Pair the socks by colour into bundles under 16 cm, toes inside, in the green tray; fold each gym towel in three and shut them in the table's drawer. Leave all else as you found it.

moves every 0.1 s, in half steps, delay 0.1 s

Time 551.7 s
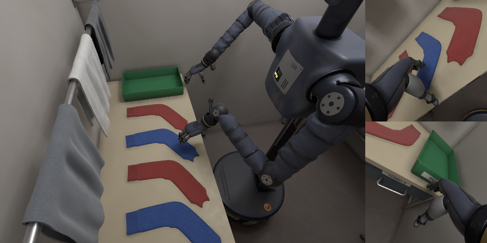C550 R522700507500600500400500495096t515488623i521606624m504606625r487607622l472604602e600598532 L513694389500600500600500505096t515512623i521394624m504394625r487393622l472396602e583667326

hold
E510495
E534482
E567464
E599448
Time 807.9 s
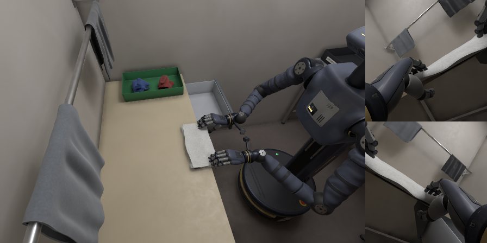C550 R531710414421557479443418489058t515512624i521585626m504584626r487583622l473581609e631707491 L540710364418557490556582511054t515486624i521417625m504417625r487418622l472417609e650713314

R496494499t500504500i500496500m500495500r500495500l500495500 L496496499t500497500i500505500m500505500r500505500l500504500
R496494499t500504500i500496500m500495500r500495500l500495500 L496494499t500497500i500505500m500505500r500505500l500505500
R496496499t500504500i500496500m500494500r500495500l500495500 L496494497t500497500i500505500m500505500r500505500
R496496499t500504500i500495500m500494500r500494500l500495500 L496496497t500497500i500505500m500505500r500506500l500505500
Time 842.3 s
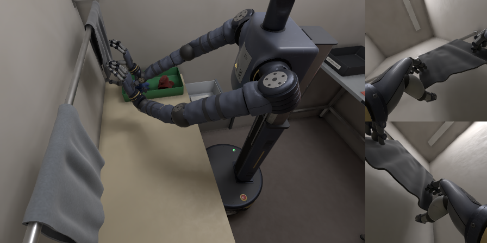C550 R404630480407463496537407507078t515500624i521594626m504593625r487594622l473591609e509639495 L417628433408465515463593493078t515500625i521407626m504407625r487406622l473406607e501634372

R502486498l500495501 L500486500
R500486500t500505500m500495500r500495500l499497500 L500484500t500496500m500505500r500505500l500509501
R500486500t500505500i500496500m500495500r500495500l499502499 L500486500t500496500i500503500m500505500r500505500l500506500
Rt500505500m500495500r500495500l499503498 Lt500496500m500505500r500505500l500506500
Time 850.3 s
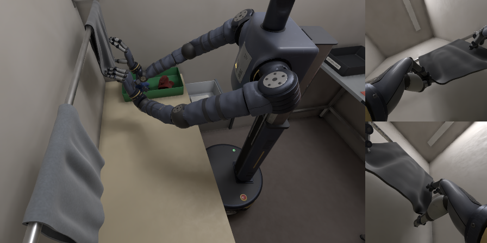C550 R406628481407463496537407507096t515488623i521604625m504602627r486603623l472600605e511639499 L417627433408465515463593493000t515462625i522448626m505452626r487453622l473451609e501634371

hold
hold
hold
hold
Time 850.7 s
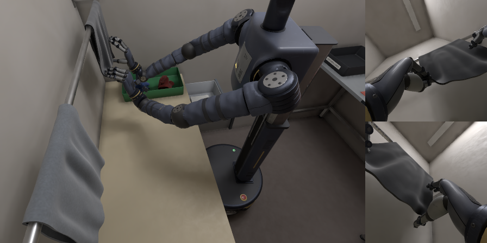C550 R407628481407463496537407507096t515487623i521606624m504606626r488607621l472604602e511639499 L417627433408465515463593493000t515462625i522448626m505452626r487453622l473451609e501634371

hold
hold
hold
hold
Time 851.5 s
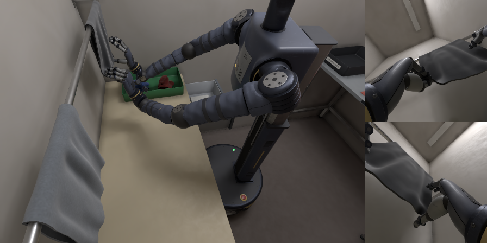C550 R406628481407463496537407507096t515487623i521606624m504606626r488607621l472604602e511639499 L417627433408465515463593493000t515462625i522448626m505452626r487453622l473451609e501634371

hold
hold
hold
hold
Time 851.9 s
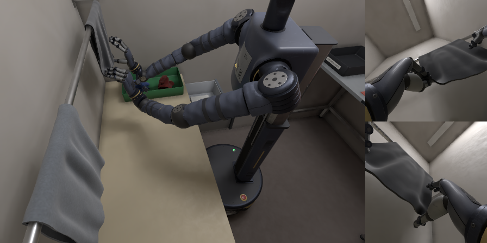C550 R406628481407463496537407507096t515487623i521606624m504606626r488607621l472604602e511639499 L417627433408465515463593493000t515462625i522448626m505452626r487453622l473451609e501634371

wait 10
R498500500
R496498500
R492498498
R490496496
R490492496
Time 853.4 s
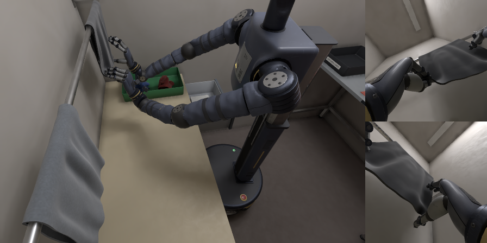C550 R405628481407463496537407507096t515487623i521606624m504606626r488607621l472604602e510638498 L417627433408465515463593493000t515462625i522448626m505452626r487453622l473451609e501634371

R490488498
R494484498
R500482500
R502482502
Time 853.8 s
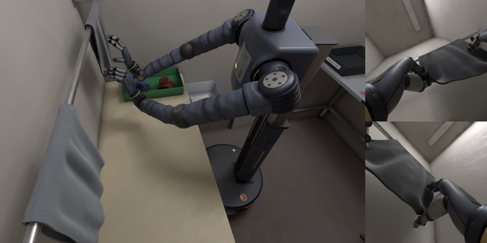C550 R403626480407463496537407507096t515487623i521606624m504606626r488607621l472604602e508637497 L417627433408465515463593493000t515462625i522448626m505452626r487453622l473451609e501634371

R502486500
R500490500
R500494500
hold
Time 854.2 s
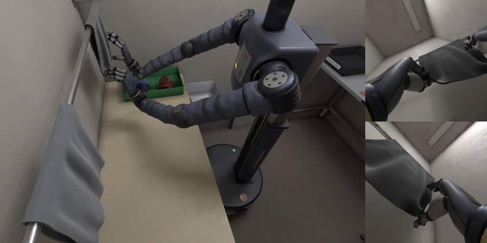C550 R404623480407463496537407507096t515487623i521606624m504606626r488607621l472604602e509637500 L417627433408465515463593493000t515462625i522448626m505452626r487453622l473451609e501634371

hold
hold
Ri501505498m500505499r499505499l499502498
Ri502507497m500516495r498515494l497505497
Ri503506497m500515495r497515494l496504497
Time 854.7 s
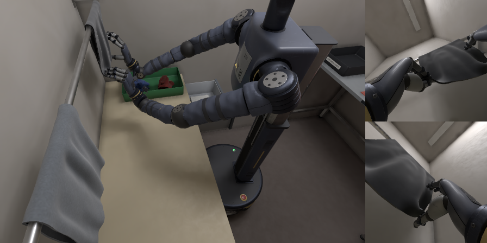C550 R404622480407463496537407507096t515487623i521607624m504607625r488608621l472604602e509636500 L417627433408465515463593493000t515462625i522448626m505452626r487453622l473451609e501634371

Ri502506497m500515494r498514493l496504497
Ri501506497m500514493r498514491l497504497
Rm500512494r499513491l497508494
Ri500506497m500508496r499511491l498507494
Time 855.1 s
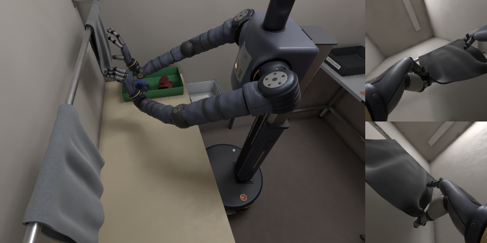C550 R404622480407463496537407507096t515487623i523610622m504628618r485628612l467609599e509636500 L417627433408465515463593493000t515462625i522448626m505452626r487453622l473451609e501634371

Ri500506497m500505498l498505495
Ri501506497m500505498l499504496
Ri501506497m500504498l499504496
Ri501506497m500504498l499504496
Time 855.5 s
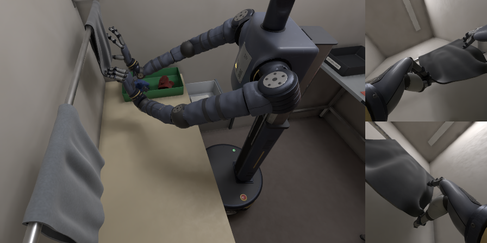C550 R404622480407463496537407507096t515487623i523614621m504638613r484639603l465615594e509636500 L417627433408465515463593493000t515462625i522448626m505452626r487453622l473451609e501634371

Ri500506497m500504498l499504496
Ri500506496m500504498
R500502500i500506496m500504497l499504496
R500504500i501506496
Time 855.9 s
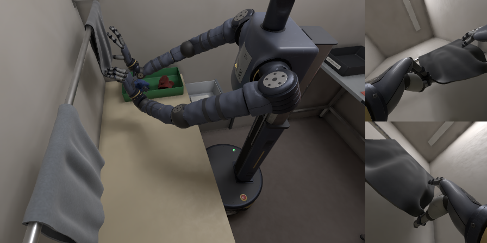C550 R404622480407463496537407507096t515487623i524620618m504644610r484639603l464620589e509636500 L417627433408465515463593493000t515462625i522448626m505452626r487453622l473451609e501634371

R500510498500502498500i501506496
R500516498498504498500i501506496l499501499
R498520498498506498500i500506496
R496520498498508496500i500506496
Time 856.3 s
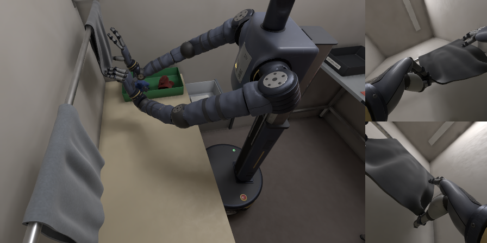C550 R403625480407464498536407507096t515487623i525625615m504646608r484639603l464621588e509637498 L417627433408465515463593493000t515462625i522448626m505452626r487453622l473451609e501634371

R488512496498508496500i500505495
R480502496498506498500i501505495
R476498494498504498500i501505495
R476498494498504498500
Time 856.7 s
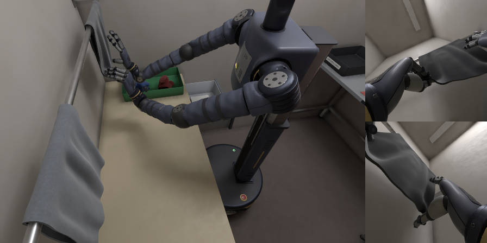C550 R401627480406465503535406507096t515487623i525630611m504646608r484639603l463622587e507638493 L417627433408465515463593493000t515462625i522448626m505452626r487453622l473451609e501634371

R484488494498504498500i500505495
R492482496i500505495
R498480500
R500480502i501505495
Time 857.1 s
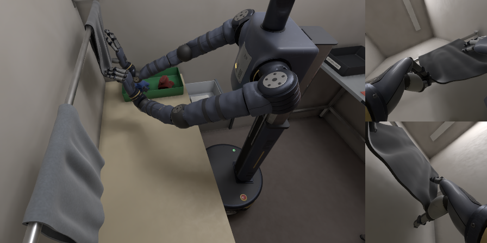C550 R397625478406467506534406507096t515487623i525632609m504646608r484639603l463622587e505636489 L417627433408465515464593493000t515462625i522448626m505452626r487453622l473451609e501634371

R500486500i501505495
R500492498i501505495
R500496500i501505495
hold
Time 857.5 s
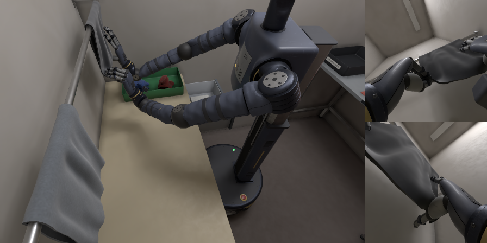C550 R397622479406467506533406507096t515487623i525634607m504646608r484639603l463622587e505635492 L417627433408465515463593493000t515462625i522448626m505452626r487453622l473451609e501634371

Ri500505495
Ri500505495
hold
hold
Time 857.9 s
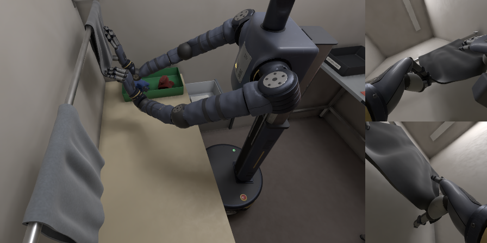C550 R397622479406467506534406507096t515487623i526638603m504646608r484639603l463622587e505635492 L417627433408465515463593493000t515462625i522448626m505452626r487453622l473451609e501634371

hold
Ri500499500
hold
Ri500501499
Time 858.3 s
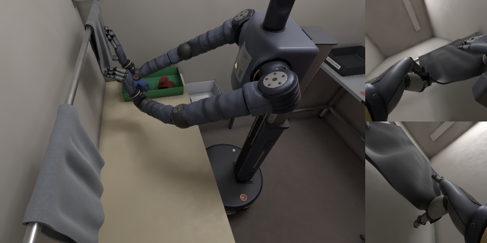C550 R397622479406467506534406507096t515487623i526640602m504646608r484639603l463622587e505635492 L417627433408465515463593493000t515462625i522448626m505452626r487453622l473451609e501634371

hold
hold
Ri500500499
hold
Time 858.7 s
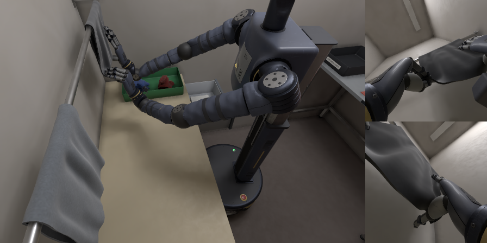C550 R397622479406467506534406507096t515487623i526640601m504646608r484639603l463622587e505635492 L417627433408465515463593493000t515462625i522448626m505452626r487453622l473451609e501634371

Ri500498501
hold
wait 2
Rt500503501i499494507m500492507r501491507l502496504
Rt500511501i495450523m500450517r504458518l509475519
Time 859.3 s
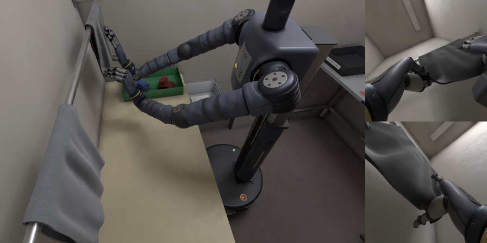C550 R397622479406467506534406507096t515487623i526638602m504646608r484639603l463622587e505635492 L417627433408465515463593493000t515462625i522448626m505452626r487453622l473451609e501634371

Rt500513501i496450521m500450515r504458516l509475518
Rt500512501
Ri499483501m500488500r500484501
Ri500487500m500488500r500486501l501494503
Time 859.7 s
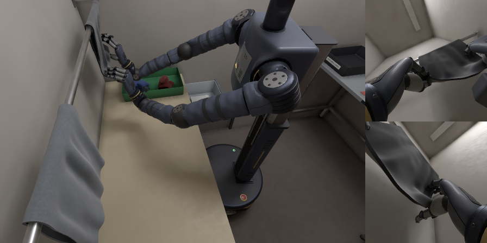C550 R397622479406467506534406507078t515500625i521589625m504596625r488597621l472597606e505635492 L417627433408465515463593493000t515462625i522448626m505452626r487453622l473451609e501634371

Rt500502498i500493500m500488500r500487500l500487503
Rt500505499i500495500m500488500r500489500
Rt500509499m500494500r500495500
Rt500511500m500495500r500497500l500496500
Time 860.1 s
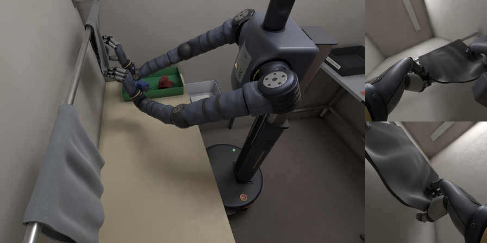C550 R397622479406467506534406507059t515506624i521578625m504582625r488580621l472584609e505635492 L417627433408465515463593493000t515462625i522448626m505452626r487453622l473451609e501634371

Rt500502500i500499500m500499500r500495500l500492500
Rt501515498i500490499m500494499r500493500l500491500
Rt502528494i499482497m500490498r500494500l500493500
Rt502533491i499480496m500488498r500495500l500495500
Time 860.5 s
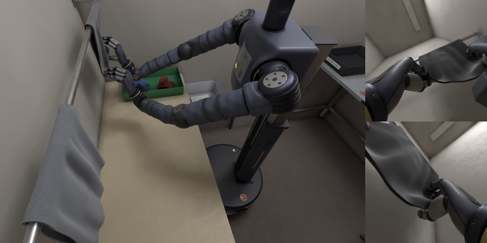C550 R397622479406467506534406507045t516516624i521574625m504577625r488574621l472576609e505635492 L417627433408465515463593493000t515462625i522448626m505452626r487453622l473451609e501634371

Rt501518495m500490499r500493500l500493500
Rt499500501i500496500r500491500l500491500
Rt499493503i501498501m500497501r500491500l501491500
R502500500t499491503i501499501m500498501r500493500l501493500
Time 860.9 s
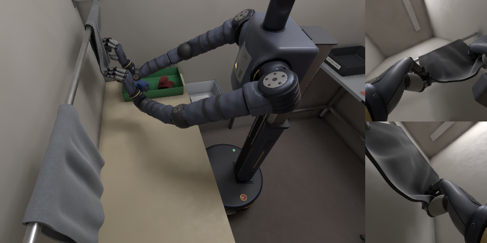C550 R397622479406467506534406507005t517541619i520558623m504564623r488565622l472567609e505635492 L417627433408465515463593493000t515462625i522448626m505452626r487453622l473451609e501634371

R502502500t499493503i500500501m500498501r500495500l500495500
R502504500t499494502i500501501
R502504500r500498500l500498500
R504504500t500497501i500500501r500498500l500498500
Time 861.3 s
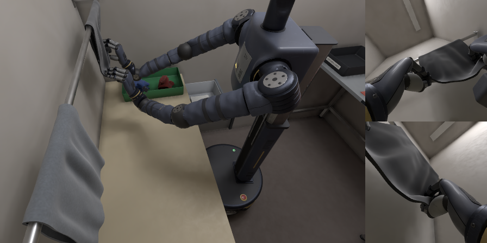C550 R397623479406467506534406507013t515532623i521557624m504562624r488557622l472559609e505636492 L417627433408465515463593493000t515462625i522448626m505452626r487453622l473451609e501634371

R504504500
Rm500499501r500498500l500498500
R502504500
R502504500
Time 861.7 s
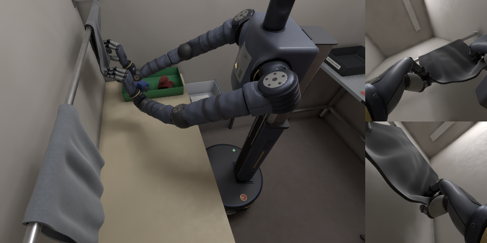C550 R398623479406467506534406507016t515529624i521558625m504561625r488555622l472557609e506636492 L417627433408465515463593493000t515462625i522448626m505452626r487453622l473451609e501634371

R502504500i500499500m500499500r500499500l500499500
R504504500r500499500
R504504500
R502502502m500499500r500499500l501499500
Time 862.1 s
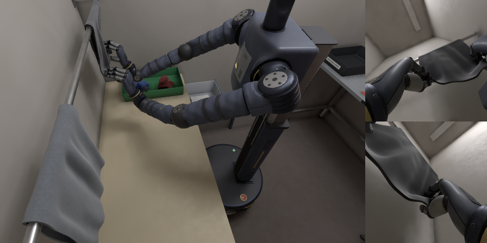C550 R398625479406467506534406507015t515529624i521557625m504560625r488554622l472556609e506636492 L417627433408465515463593493000t515462625i522448626m505452626r487453622l473451609e501634371

R502502502
R502504500
R502504500
R502504500
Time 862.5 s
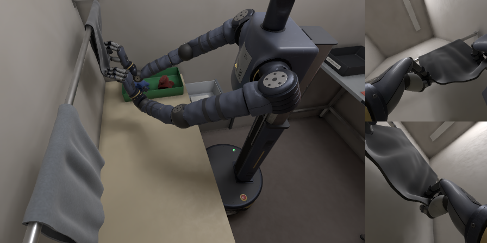C550 R399625479406467506534406507014t515529624i521557625m504559625r488553622l473555609e506637492 L417627433408465515463593493000t515462625i522448626m505452626r487453622l473451609e501634371

R504502500i500499500
R504502500
R502502500
R502504500t500501500r500499500l500499500
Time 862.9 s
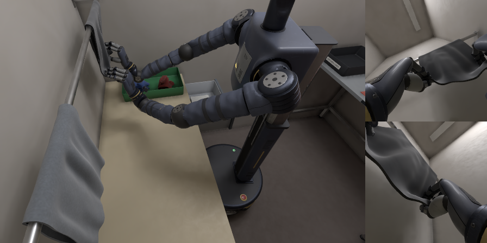C550 R399626479406467506534406507014t515529624i521556625m504559625r488553622l473555609e507637493 L417627433408465515463593493000t515462625i522448626m505452626r487453622l473451609e501634371

R502504500
R502504500
R502504500
hold
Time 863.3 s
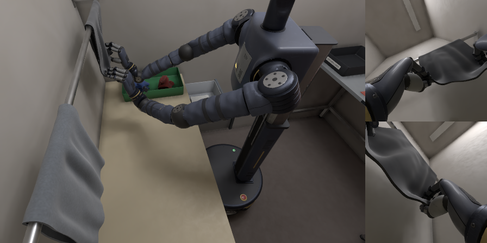C550 R400627479406467506534406507013t515529624i521556625m504559625r488552622l473554609e507638492 L417627433408465515463593493000t515462625i522448626m505452626r487453622l473451609e501634371

hold
hold
Rt500508498i500496499m500497499
Rt502520494i500490496m500494498
Rt503530487i499484493m500491496
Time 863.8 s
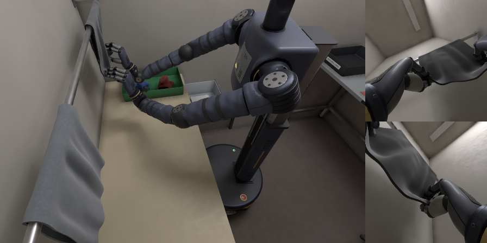C550 R400627479406467506534406507006t515534623i521553624m504558625r488552622l473554609e507638492 L417627433408465515463593493000t515462625i522448626m505452626r487453622l473451609e501634371

Rt504528487i499484493m500492497r500499500l500499500
Ri498483492
Rt504526487i499481492m501493497r500498500l500498500
Rm501492497r500497500l500497500
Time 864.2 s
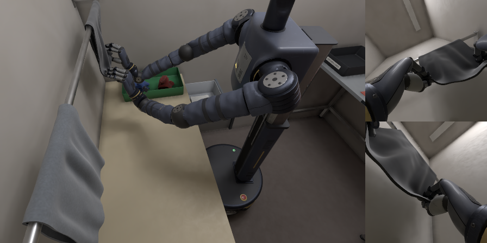C550 R400627479406467506534406507000t516542621i524553625m504554624r488551622l473553609e507638492 L417627433408465515463593493000t515462625i522448626m505452626r487453622l473451609e501634371

Rt503525487i496480492
Rt504526487i499479491m501492497r500498500l500498500
Rm501492497r500498500l500498500
Rt505528486i499478490m501491496
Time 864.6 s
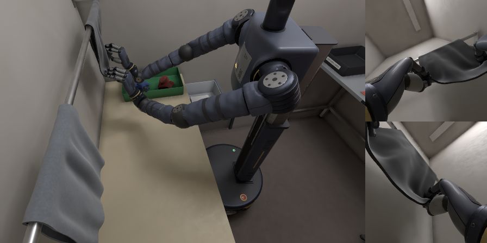C550 R400627479406467506534406507000t514541622i520553626m504552624r487548622l472550610e507638492 L417627433408465515463593493000t515462625i522448626m505452626r487453622l473451609e501634371

hold
Rt505529485m500490495
Ri497478490
hold
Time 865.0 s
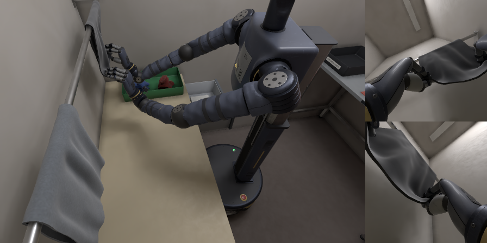C550 R400627479406467506534406507000t515541622i522552626m503552625r487547622l472549610e507638492 L417627433408465515463593493000t515462625i522448626m505452626r487453622l473451609e501634371

Rt504530484i497477489m502490495 B496500500
B485500500
B470500500
B457500499
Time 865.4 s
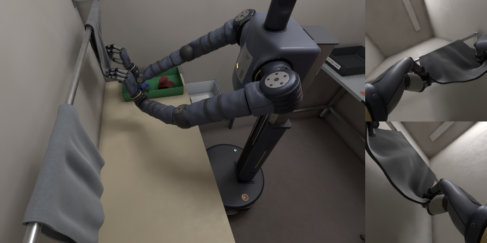C550 R402629479406467506533406507000t515541622i521552626m503551625r487547622l472549610e510638492 L420628433407465515464593493000t515462625i522448626m505452626r487453622l473451609e504634371

B449500499
B447500499
R510494498 B452500500
B461500500
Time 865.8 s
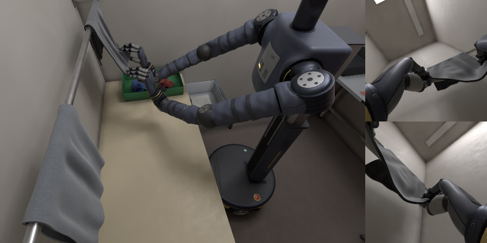C550 R428626479406466506534406507000t515541622i521552626m503551625r487547622l472549610e531638493 L446626433408464515463593493000t515462625i522448626m505452626r487453622l473451609e525634370

B475500500
hold
hold
L496502500
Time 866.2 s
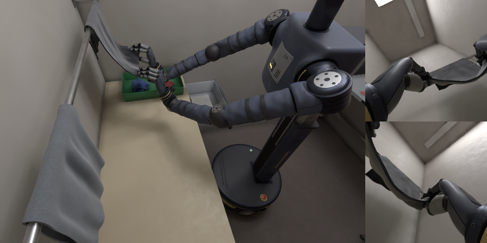C550 R436627479406467506534406507000t515541622i521552626m503551625r487547622l472549610e543638492 L453627433408465515463593493000t515462625i522448626m505452626r487453622l473451609e537634370

R500500500 Lt505461480
hold
Li496523489
hold
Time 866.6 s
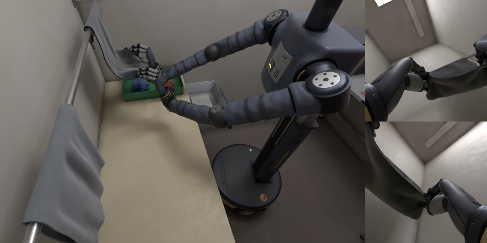C550 R435627479406467506534406507000t515541622i521552626m503551625r487547622l472549610e542638492 L453627433408465515463593493000t515461625i522448626m505452626r487453622l473451609e536634370

hold
Rt505531484 Li496523489
hold
hold
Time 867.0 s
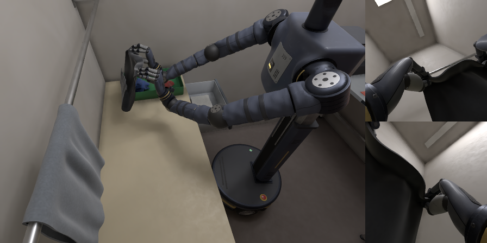C550 R435627479406467506533406507000t515541622i521552626m503552625r487547622l472549610e542638492 L453627433408465515464593493000t515461625i522448626m505452626r487453622l473451609e536634370

R500494500 L500494498
R500486500500500498500m501490495 L500486498500500496500
R502474498502498494500 L498474496502500492500
R504464496504496492500 L498464494504498492500
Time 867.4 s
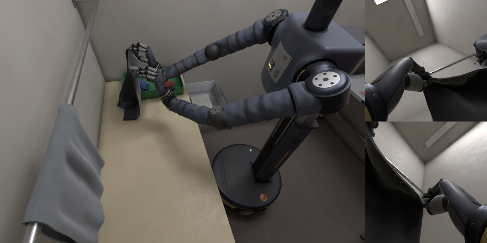C550 R435625479405468506532406507000t515541623i521552626m503552625r487547622l472549610e543638494 L452625433407467515466594493000t514461625i522447626m505452626r487453622l473451609e536633368

R506452496504496490500 L500454492504498490500
R506446496504496488500 L500448488502498486500
R506446494504496488500 L498444484502498486500
R506446490504496488500 L500446484504498486500
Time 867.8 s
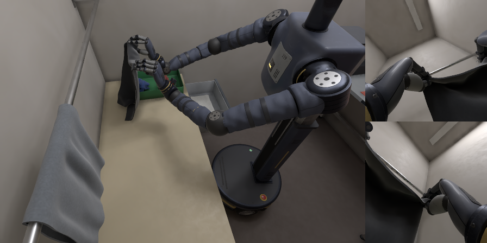C550 R436615478403476503524403505000t515541623i521552626m502551625r487547622l472549610e547635505 L452615431404476512475597495000t514461625i522448626m505452626r487453622l473451609e533630359

R508446490504496488500 L502446484504498486500
R508446492504496488500 L502448484504498486500
R508446490504494486500 L504448482504498486500e494480466
R510446488504496486500 L504446480504498486500
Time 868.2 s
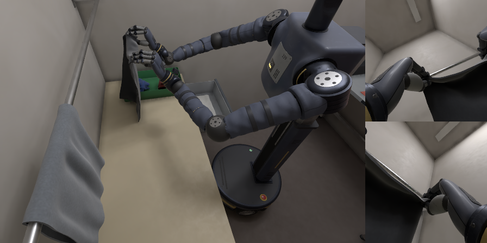C550 R437604476401486499514401503000t515541623i521552626m502551625r487547622l472549610e550632514 L452604427402486510486599497000t514461625i522448626m505452626r487453622l473451609e532627350

R512448486502496488500 L504448478502498486500
R512450484502496488500 L506450476502496486500
R514450484504496486500 L506450474504496488500
R514452482504496486500i497476489 L506452474504496488500e496478476
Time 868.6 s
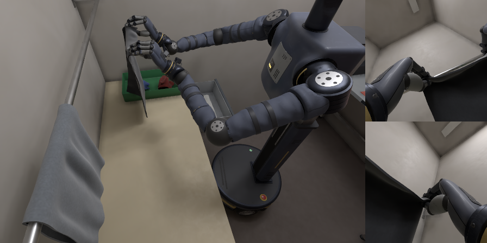C550 R439593472400497496503400501000t515541623i521552626m502551625r487547622l472549610e552628519 L453593422400497508497600499000t514461625i522448626m505452626r487453622l473451609e531623343

R514456482502496488500 L506458476502498488500
R514462482502496490500 L506464478502498490500
R510472486502498494500t505532483m502490495 L504474482502498492500
R506484494502500496500 L502484490
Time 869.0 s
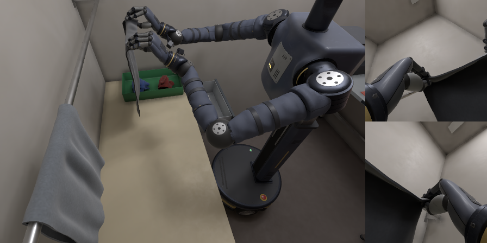C550 R442584468400506493495400499000t515540623i522552626m502551625r487547622l472549610e552624522 L454584417400505506505600501000t514461625i522448626m505452626r487453622l473451609e530619339

R502494498 L500492496500498498500
hold
R500500500 L502500500500500500500
Rt505533483 L502500500
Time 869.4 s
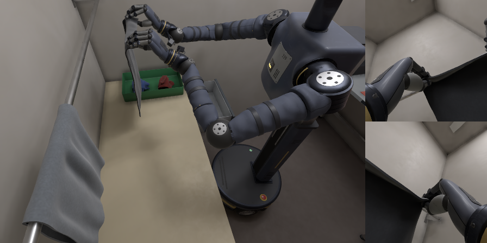C550 R443583468400507493493400498000t515540623i522552626m502550625r487547622l472549610e552623522 L454583416400507505507600501000t514461625i522448626m505452626r487453622l473451609e530618338

hold
hold
Rm503490495
hold
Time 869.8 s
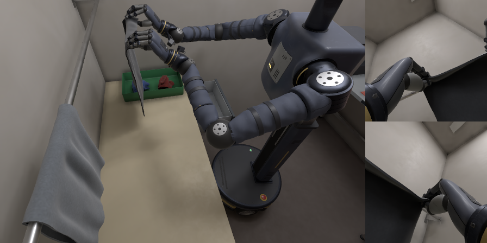C550 R443583468400507493493400498000t515540623i522552626m502550625r487547622l472549610e552623522 L454583416400507505507600501000t514461625i522448626m505452626r487453622l473451609e530618338

hold
hold
B495500504
B482500512
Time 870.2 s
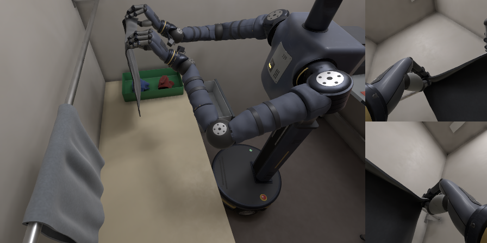C550 R443583468400507493493400498000t515540623i522552626m504551625r487547622l472549610e552623522 L454583416400507505507600501000t514461625i522448626m505452626r487453622l473451609e530618338

B468499522
R516490496 L516492494 B456499531
B447498535
R518490497 B444498538
